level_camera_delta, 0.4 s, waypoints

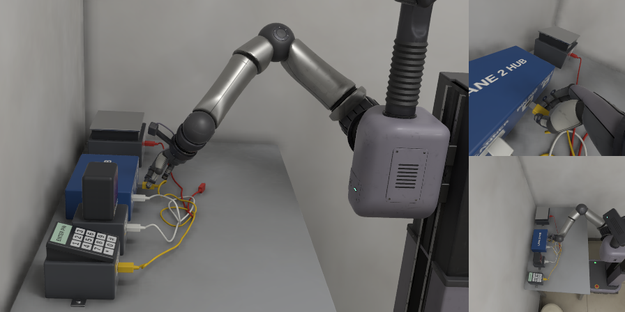R -157 602 1389, -48 85 -23, -15 18 97, 12, tips 14 29 103, 20 53 105, 5 53 105, -8 36 47. Base. Camera 649, 2 35 94, 100 -6 0

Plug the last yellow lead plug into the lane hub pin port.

R492501499500500499488t501515494i499490497m499491496r500500500 B500500500
